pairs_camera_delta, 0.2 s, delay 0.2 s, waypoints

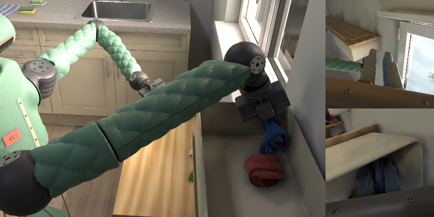R 274 55 819, 47 75 47, 88 -37 -30, 14. L 15 -32 1328, 58 43 -70, 78 -53 33, 12. Camera 933, 3 -83 -56

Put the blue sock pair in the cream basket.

R: position x=+2 y=+15 z=+10 rotation rx=+0.3 ry=+0.0 rz=+0.3 grip=+1 | L: position x=+0 y=+0 z=+1
